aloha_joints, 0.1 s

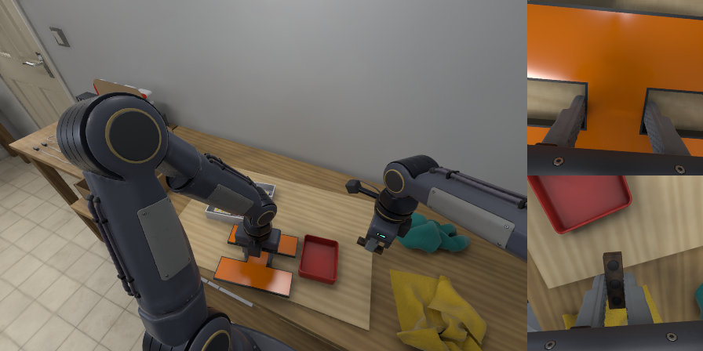R joints -14 37 25 90 -32 71 -38, 444 -14 146, 0 0 -100, 100 0 0, 17. L joints 4 15 1 132 -36 37 46, 319 235 30, 0 0 -100, 32 -95 0, 58. Torso joints 508. Base. Camera 43 45 666, 61 39 -69, 53 -85 0
[0.062, 0.264, 0.021, 2.309, -0.625, 0.647, 0.800, 0.53, -0.252, 0.646, 0.435, 1.579, -0.566, 1.246, -0.672, 0.15, 0.508, 0.000, 0.000, 0.000]

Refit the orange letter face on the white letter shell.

[0.056, 0.175, 0.055, 2.278, -0.543, 0.761, 0.733, 0.44, -0.252, 0.646, 0.435, 1.580, -0.566, 1.246, -0.671, 0.00, 0.508, 0.000, 0.000, 0.000]
